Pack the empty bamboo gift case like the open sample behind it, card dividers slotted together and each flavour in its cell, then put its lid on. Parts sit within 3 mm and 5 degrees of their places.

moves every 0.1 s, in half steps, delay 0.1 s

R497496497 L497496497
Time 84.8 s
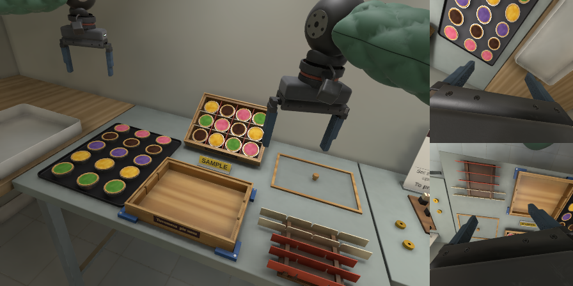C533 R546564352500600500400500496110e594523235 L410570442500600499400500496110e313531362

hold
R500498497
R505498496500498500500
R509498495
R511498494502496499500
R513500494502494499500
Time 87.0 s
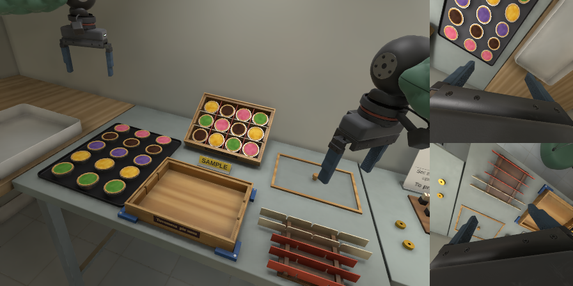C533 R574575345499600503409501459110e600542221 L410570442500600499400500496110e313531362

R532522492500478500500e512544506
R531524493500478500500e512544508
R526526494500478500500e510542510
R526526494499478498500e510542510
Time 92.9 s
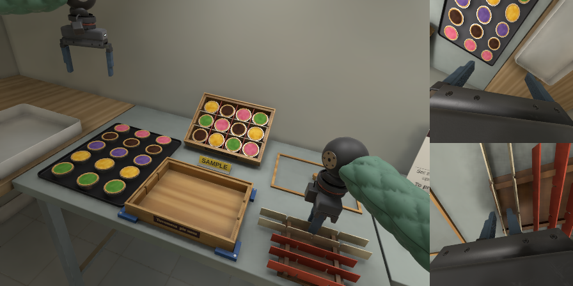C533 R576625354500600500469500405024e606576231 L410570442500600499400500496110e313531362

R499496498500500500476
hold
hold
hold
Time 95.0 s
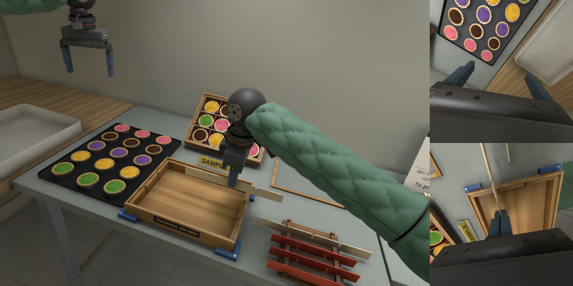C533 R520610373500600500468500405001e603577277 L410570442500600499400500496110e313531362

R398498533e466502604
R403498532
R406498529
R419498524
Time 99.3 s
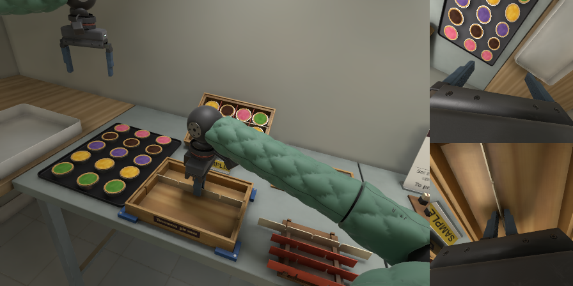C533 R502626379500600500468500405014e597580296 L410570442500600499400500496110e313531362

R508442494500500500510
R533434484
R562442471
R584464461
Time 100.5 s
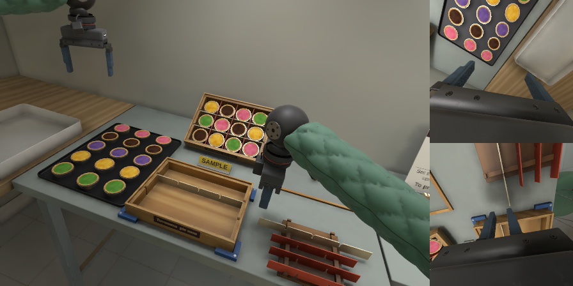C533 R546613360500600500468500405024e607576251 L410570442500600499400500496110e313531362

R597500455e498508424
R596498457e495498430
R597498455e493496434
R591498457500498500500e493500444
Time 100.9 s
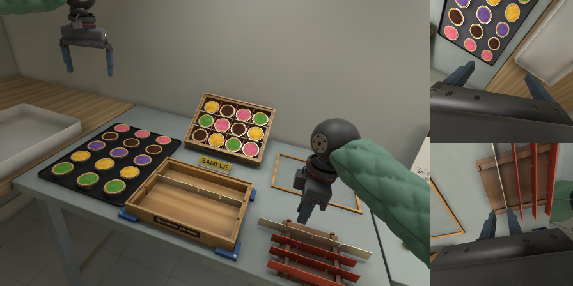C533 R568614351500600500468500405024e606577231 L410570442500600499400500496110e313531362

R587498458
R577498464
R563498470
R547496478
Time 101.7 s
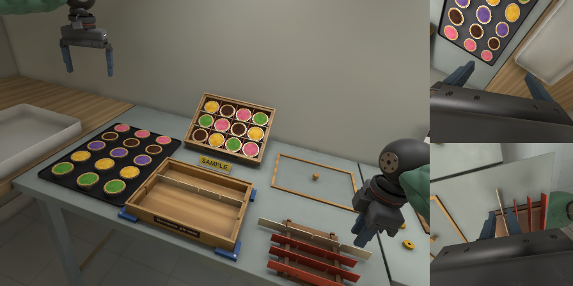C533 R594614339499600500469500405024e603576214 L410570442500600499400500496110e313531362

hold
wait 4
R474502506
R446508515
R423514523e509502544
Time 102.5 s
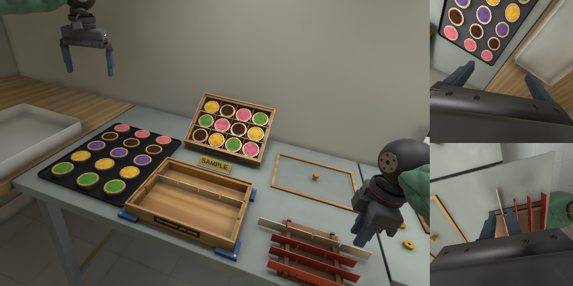C533 R592614340499600500469500405024e603576214 L410570442500600499400500496110e313531362

R418518525e510506551
R431524519e508504545
R450528514e506498533
R472528507e504500525
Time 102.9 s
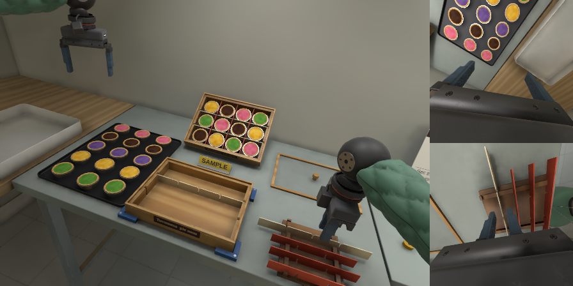C533 R577619345500600500469500405024e605576222 L410570442500600499400500496110e313531362

R490522500
R497512497
hold
hold
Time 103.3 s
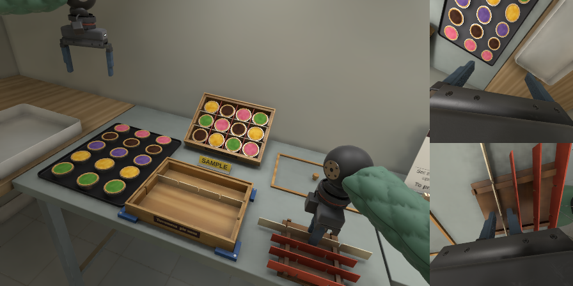C533 R573625346500600500469500405024e605576223 L410570442500600499400500496110e313531362

R499496498502500499476
hold
hold
hold
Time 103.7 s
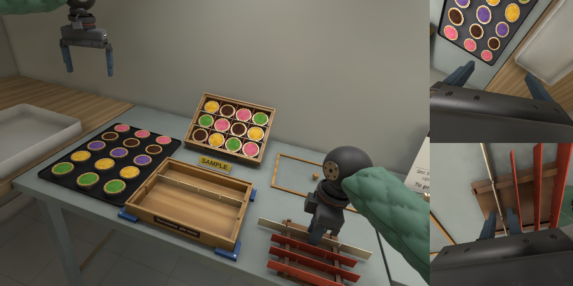C533 R573625346500600501469501405023e605576223 L410570442500600499400500496110e313531362

hold
hold
hold
hold
R499468498
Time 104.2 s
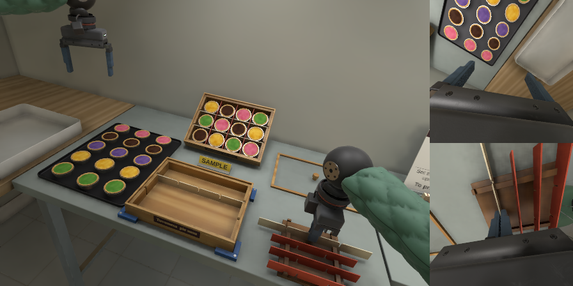C533 R573625346500600501469501405001e605576223 L410570442500600499400500496110e313531362

R494440499
R473426504
R448428511
R421454520
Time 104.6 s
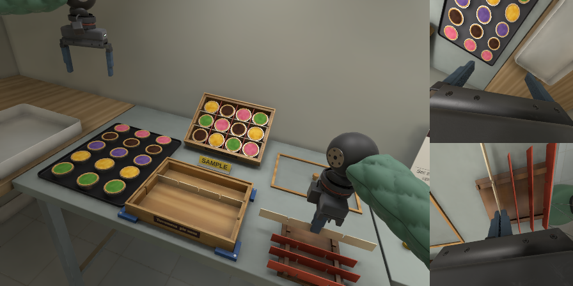C533 R571615346500600501469501405001e605576225 L410570442500600499400500496110e313531362

R403480523
R395494525
R396498524498502501500
R396498524
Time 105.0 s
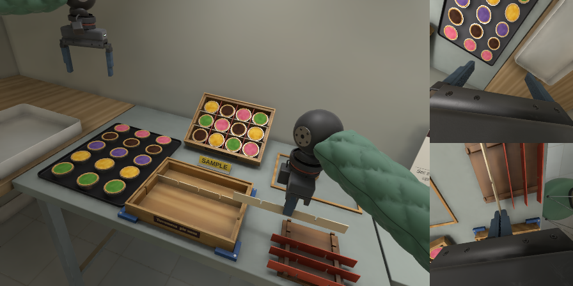C533 R552609351500600501469501405001e607576239 L410570442500600499400500496110e313531362

R394500524
R394500524
R396498524
R395498525e484502611 Le512508506
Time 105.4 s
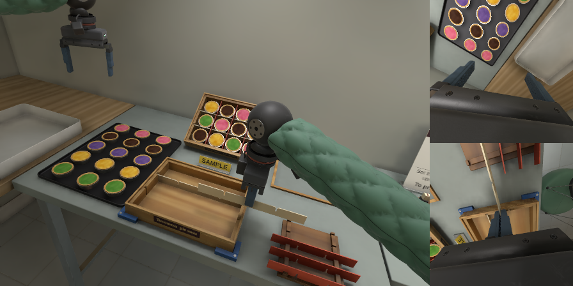C533 R530610357500600500468500405001e606576259 L410570442500600499400500496110e313531362

R395498525
R395496525
R398500523500502500500
R401498523
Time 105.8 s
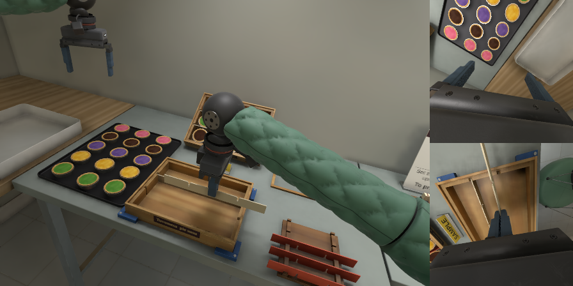C533 R508610363500600500468500405001e602577282 L410570442500600499400500496110e313531362

R405498522e460498604 Le512508506
R417498518
R433498513
R451498509
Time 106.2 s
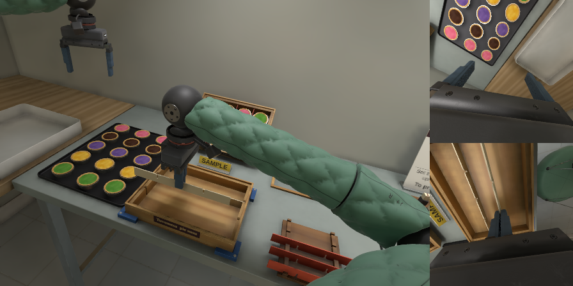C533 R488611368500600500467500405001e593576304 L410570442500600499400500496110e313530361

R467496506
R483496504
hold
hold
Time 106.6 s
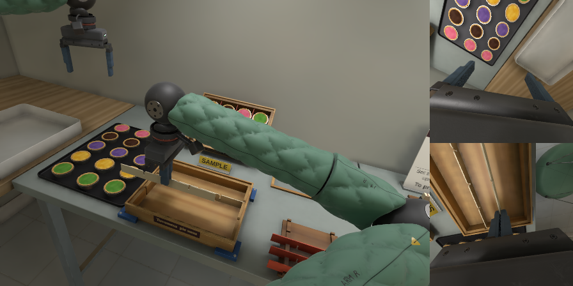C533 R480611370500600500467500405001e589576312 L410570442500600499400500496110e313530361

hold
hold
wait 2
R524502488501500502500
R549506478
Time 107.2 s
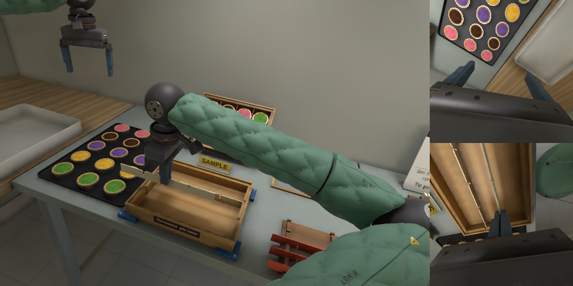C533 R481611370500600500468500405001e589576312 L410570442500600499400500496110e313530361

R566508473503502503500
R561510474
R546514481501500502500
R527516489
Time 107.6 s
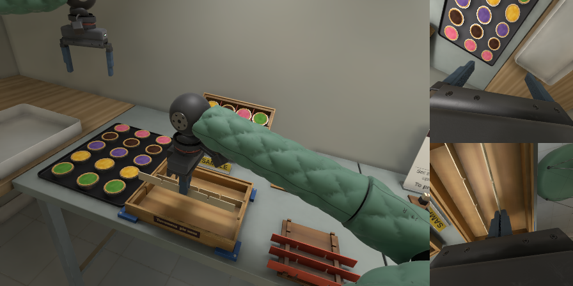C533 R494614365498600501467501406001e597578296 L410570442500600500400500496110e313530361

R512516496
R503514497500500500500
R500508497
R502504496
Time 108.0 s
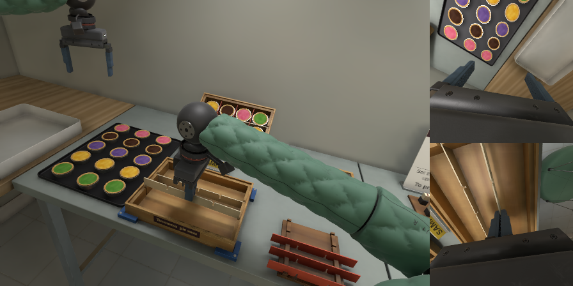C533 R497618364497600501467500406001e599579291 L410570442500600499400500496110e313531361

R500504497499500498500
R497510497499500496500
R496516498499500496500
R496520498
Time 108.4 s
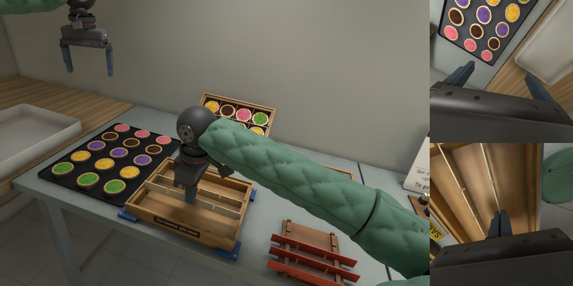C533 R497620364499600501467500406001e599579291 L410570442500600499400500496110e313531361

R499520498499500498500e498500510
R499518498
R499512498
R497504497
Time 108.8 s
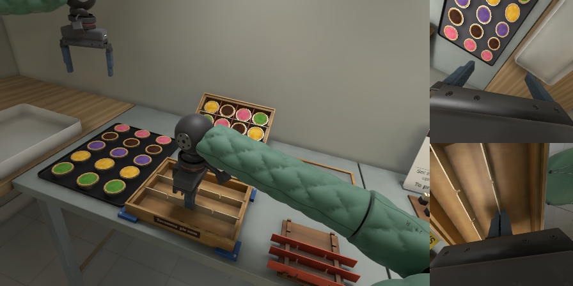C533 R497625364500600500467500406001e599579291 L410570442500600499400500496110e313531361

R497500497
hold
R499498498
hold
R499498498502500499513
hold
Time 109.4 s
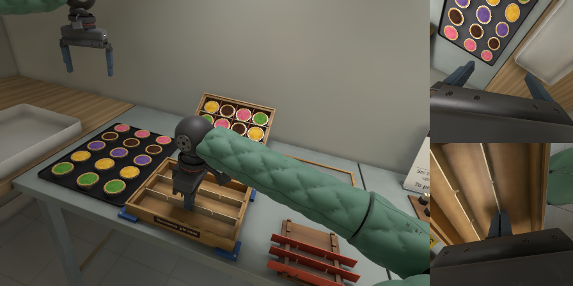C533 R497625364500600500467500406001e599580291 L410570442500600499400500496110e313531361

hold
hold
hold
hold
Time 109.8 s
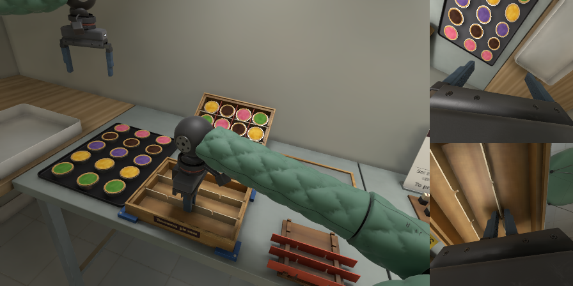C533 R497626364500600501467501406014e599580291 L410570442500600499400500496110e313531361

R500468497
R511440494500500500510
R536432484
R566444473
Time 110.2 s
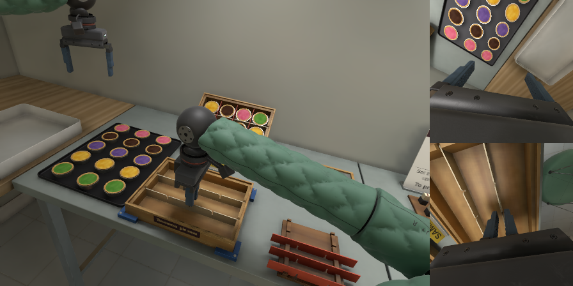C533 R499618363500600501467501406022e599578290 L410570442500600499400500496110e313531361

R588464466
R598488462
R602500462499498498500
R601500463
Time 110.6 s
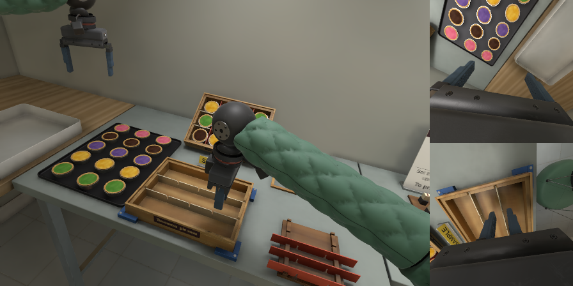C533 R518612356500600500467500405024e604577270 L410570442500600499400500496110e313531361

R599500464
R598500462500500500500
R600498461
R604498460
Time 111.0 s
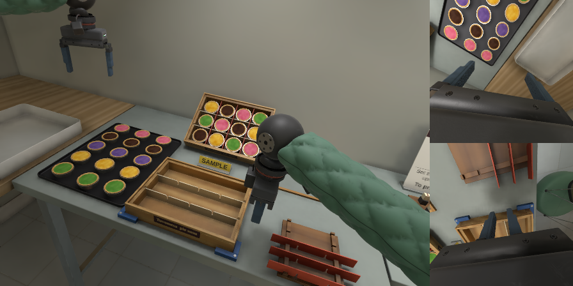C533 R540613349500600500468500405024e607577246 L410570442500600499400500496110e313531361

R600498461e495502420
R601498463e491504425
R599500464500498500500e491502431
R594500463e489502442
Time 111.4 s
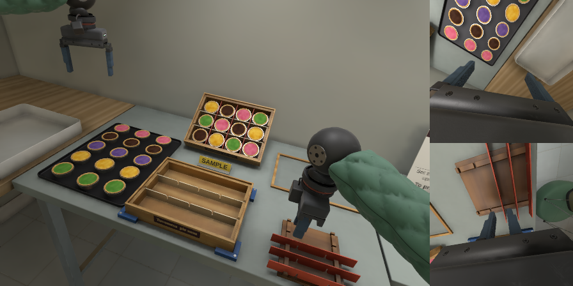C533 R562614341500600500468500405024e605576225 L410570442500600499400500496110e313531362

R580498469
R567498475
R546496481
R530496486
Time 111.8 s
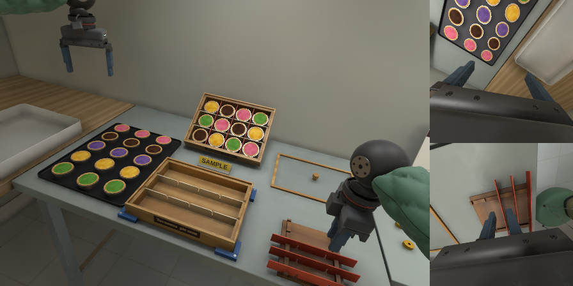C533 R579614335499600500469500405024e603576212 L410570442500600499400500496110e313531362

R515496493
hold
hold
hold
hold
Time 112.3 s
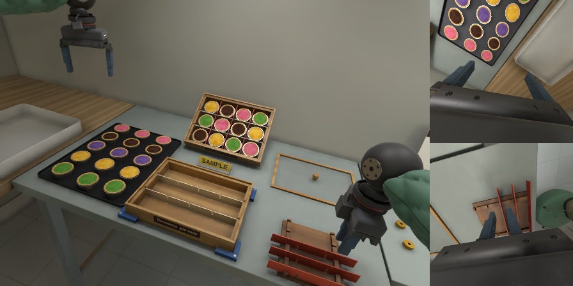C533 R582614334500600500469500405024e602576210 L410570442500600499400500496110e313531362

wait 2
R474508506
R447520514
R440532518e510502541
R452536513e509508534
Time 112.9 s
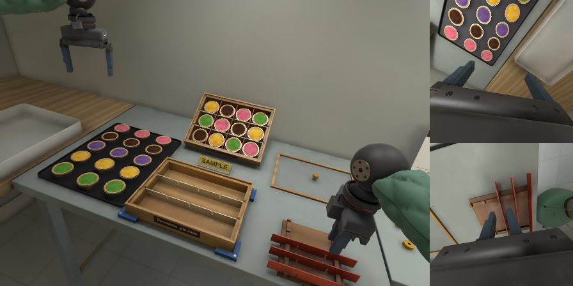C533 R577616335500600500469500405024e603575212 L410570442500600499400500496110e313531362

R471534505
R487526500
R496514495
R499500498
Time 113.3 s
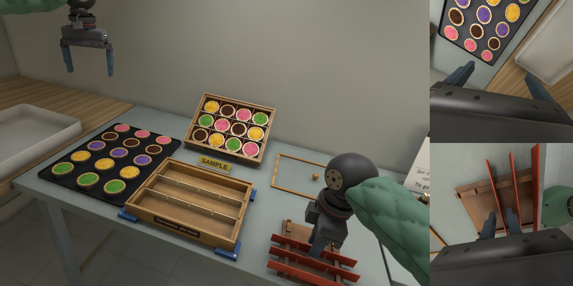C533 R570624337500600500469500405024e603576215 L410570442500600499400500496110e313530362

hold
R499496498500500500476
hold
hold
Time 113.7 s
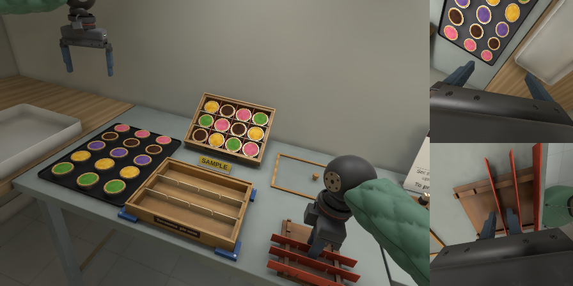C533 R570625337500600500469500405024e603576215 L410570442500600499400500496110e313531362

hold
hold
hold
R499468498
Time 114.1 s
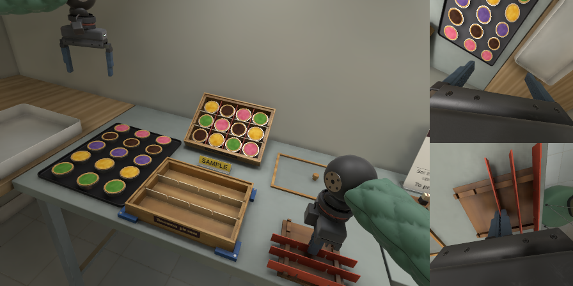C533 R570625337500600500469500405001e603576215 L410570442500600499400500496110e313531362

R496440501502502499500
R484430505502514499500
R469434512500528500500
R451452522498536501500e512504562
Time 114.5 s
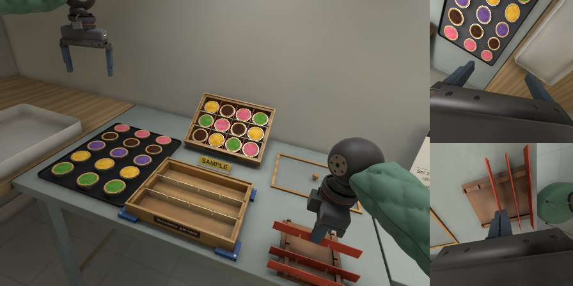C533 R568614338500600501462501407001e604576217 L410570442500600499400500496110e313531362

R437474527500538500500e510506574
R430488531500538500500
R430494531500538500500
R428498529500538500500
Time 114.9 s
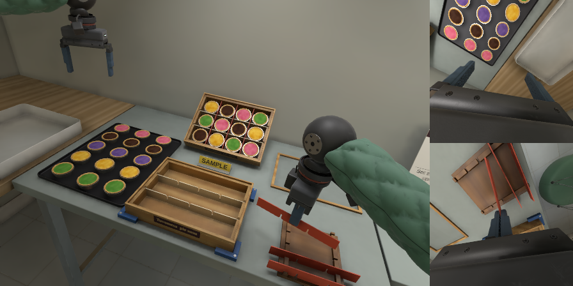C533 R555609344500600500438500421001e606576229 L410570442500600499400500496110e313531362

R427496530500538500500
R430496531500538500500
R428496532500538500500
R428498532500538500500
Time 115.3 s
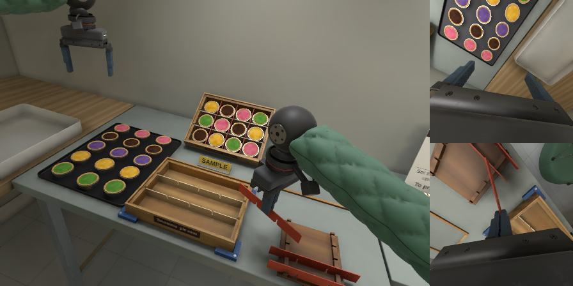C533 R540609351500600500419500442001e607576245 L410570442500600499400500496110e313531362

R427496530500538500500
R428496529501538502500
R428496529501538502500
R430496531500538500500
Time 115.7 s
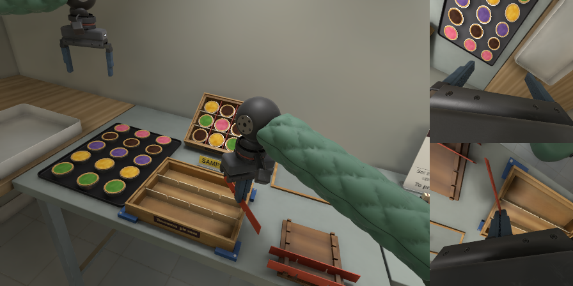C533 R525609358500600500406500467001e606576262 L410570442500600499400500496110e313531362

R430496531500538500500
R430496531500538500500e478500587
R430496531500538500500e475498587
R427496530501538502500e472502589
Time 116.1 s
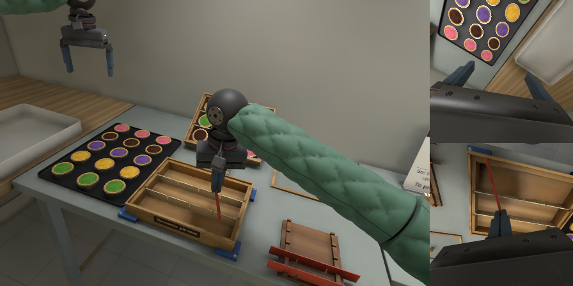C533 R510609365500600499400500495001e602577280 L410570442500600499400500496110e313530362

R428498529501538502500e468502585
R433496528500536500500
R439496526502532499500
R452496520502524499500
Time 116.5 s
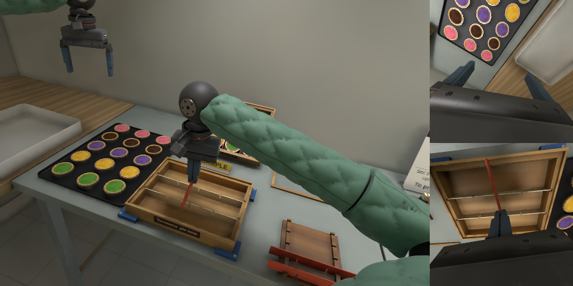C533 R496609372500600499402500522001e596576297 L410570442500600499400500496110e313531361

R469496512500518500500
R483496504
R493496501501502502500
hold
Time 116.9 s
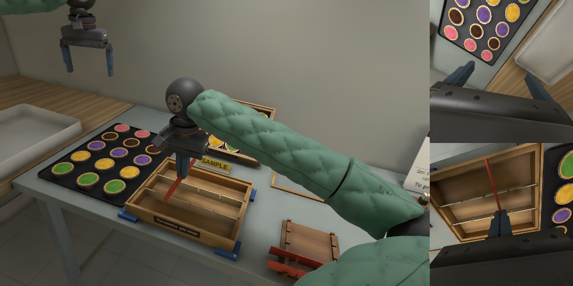C533 R490609375500600500405500533001e592576306 L410570442500600499400500496110e313531361

hold
hold
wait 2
R481512502503500497500
R466526509507502497500
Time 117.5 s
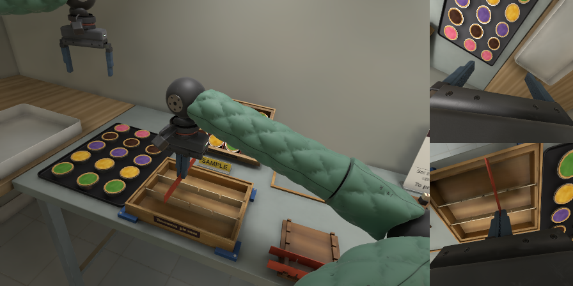C533 R490609375500600500405500532001e593576306 L410570442500600499400500496110e313531361

R468530508
R478526505504500499500
R490520500503500497500
R496514498502500499500
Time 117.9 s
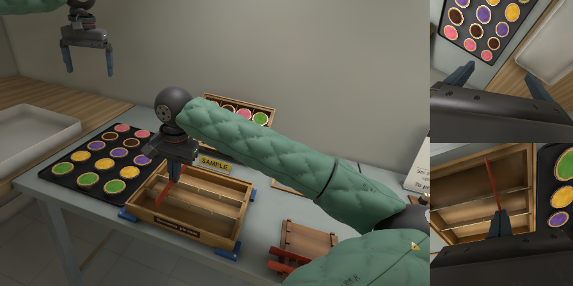C533 R484615377501600504406500533001e590578310 L410570442500600499400500496110e313531361

R497508497
R497504497498500501500
R497504497496500501500
R497510497494500502500
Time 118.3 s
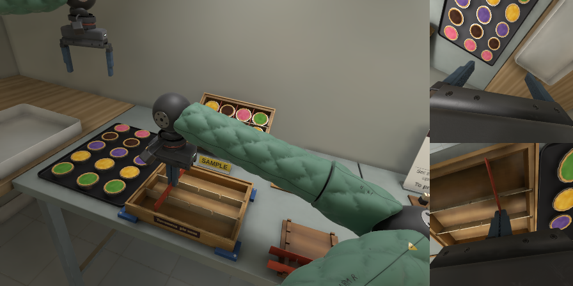C533 R484618377502600504406500533001e590579311 L410570442500600499400500496110e313531361

R499516498
R500520500496500501500
R500520500
R499518498500500500500
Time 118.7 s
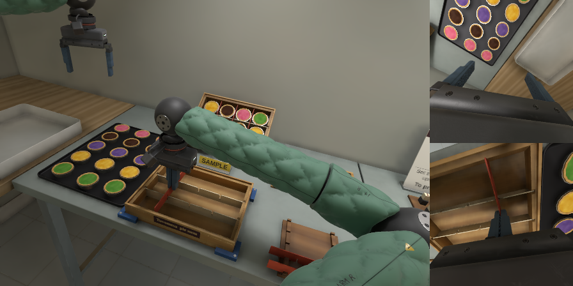C533 R484622377500600500406500533001e590581311 L410570442500600499400500496110e313531361

R497512497
R497506497
hold
hold
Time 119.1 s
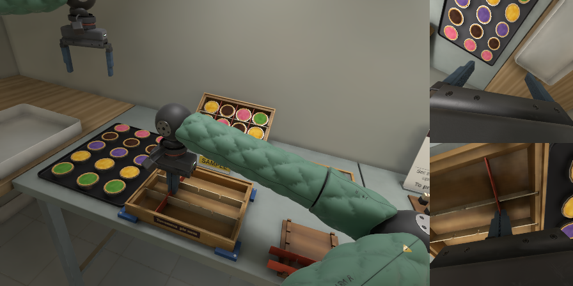C533 R484625377500600500406500533001e590582310 L410570442500600499400500496110e313531361

R499498498500500500513
hold
hold
hold
hold
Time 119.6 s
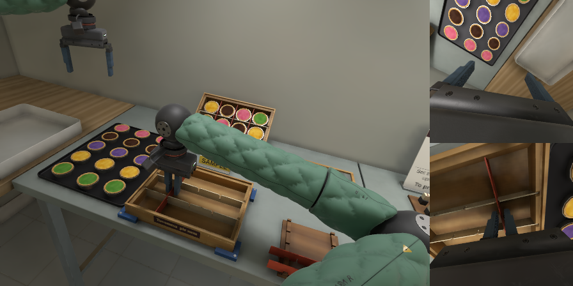C533 R484625377500600500406500533014e590582310 L410570442500600499400500496110e313531361

hold
R502468496500504500500e498486504
R507440492500510500510
R522434485502520499500
R537448473500532500500
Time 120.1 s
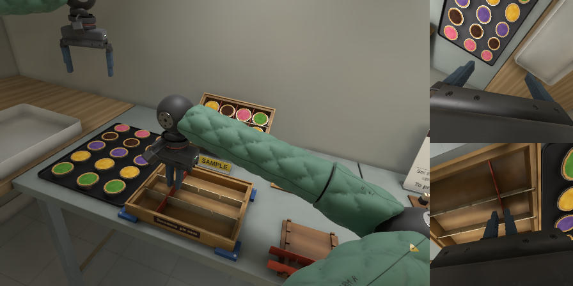C533 R486618376500600500408500538016e590579310 L410570442500600499400500496110e313531361

R552468463500538500500
R561484461500540500500
R564494459500540500500
R563498457500540500500
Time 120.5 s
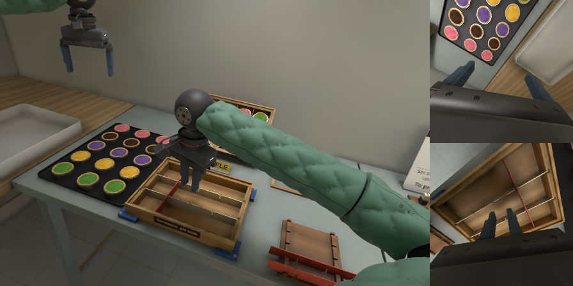C533 R498613369500600500422500562024e596577297 L410570442500600499400500496110e313531361

R563498457500538500500
R562498458500538500500
R564498459499540498500
R564498459499538498500
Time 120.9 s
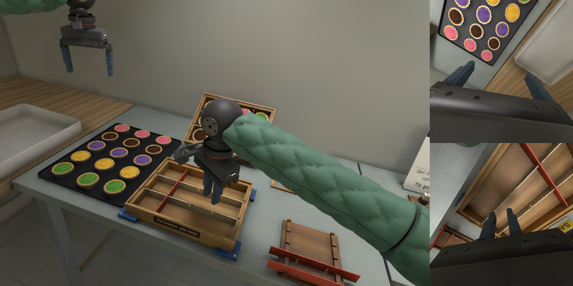C533 R511613360500600500443500582024e603578278 L410570442500600499400500496110e313531361

R564500459500538500500
R563500457500540500500
R563498457500540500500
R563498457500538500500
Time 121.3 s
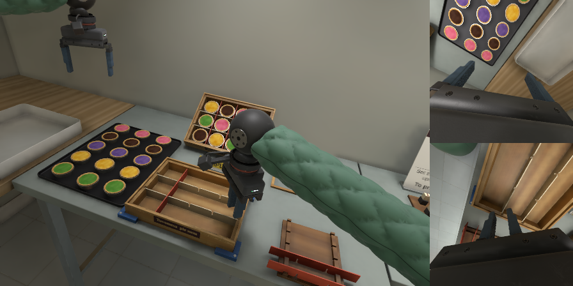C533 R526613351500600500470500595024e606577259 L410570442500600499400500496110e313531361

R563498457499538498500
R564498459499538498500
R564498459502538499500
R562498458502538499500e495502427
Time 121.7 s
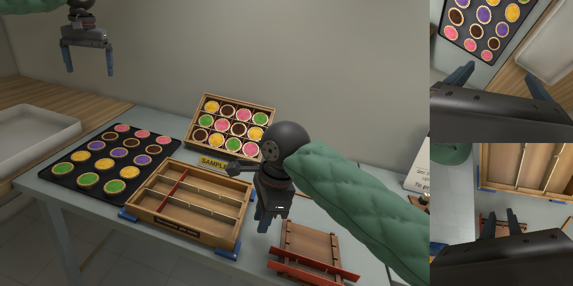C533 R540614342500600500498500600024e607576239 L410570442500600499400500496110e313531361

R558498461500538500500
R557498462500536500500
R545500469499528498500
R529498479499518498500
